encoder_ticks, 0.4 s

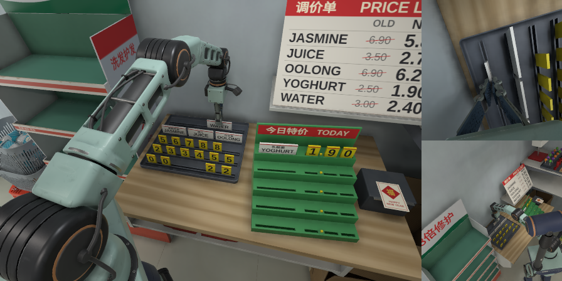R joints -38 70 1 46 -1 63 -96, 567 419 56, 1 1 -100, -72 -69 -1, 5. Torso joints 436. Base. Camera 155 -230 658, 36 64 -68, 85 -53 -5
1621,2846,2060,2574,2036,2765,960,5,436,0,0,2048

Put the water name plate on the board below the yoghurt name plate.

1624,2757,2040,2639,2057,2790,940,0,436,0,0,2048
